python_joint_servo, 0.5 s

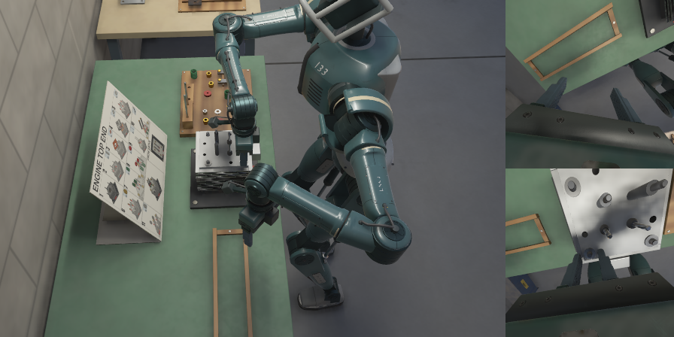R joints 87 -3 -94 97 86 -87 100, 328 107 149, 1 0 -100, 0 -100 0, 30. L joints 122 97 -115 128 -88 98 -9, 300 396 212, 0 -1 -100, -66 -75 1, 82. Torso joints 439. Base. Camera 367 1119 1382, -4 -62 -79, -100 6 1
right.servo_j([1.513, -0.054, -1.635, 1.686, 1.496, -1.516, 1.740])
right.gripper.move(0.030)
left.servo_j([2.136, 1.692, -2.002, 2.238, -1.534, 1.708, -0.153])
left.gripper.move(0.082)
torso.move(0.439)
base.move(0.000, 0.000, 0.000)

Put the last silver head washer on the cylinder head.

right.servo_j([1.619, 0.136, -1.525, 1.835, 1.621, -1.607, 1.698])
right.gripper.move(0.033)
left.servo_j([2.117, 1.690, -1.985, 2.239, -1.533, 1.705, -0.153])
